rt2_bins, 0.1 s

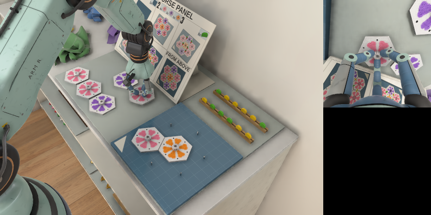R 484 233 36, 0 1 -100, 3 100 1, 16, tips 0 -15 146, 14 8 146, -14 8 147. Base. Camera 74 -425 776, 41 54 -73, 79 -61 -1

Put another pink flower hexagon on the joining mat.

0 128 124 140 128 128 124 254 128 128 128 128 128 128 128 128 128 128 128 128
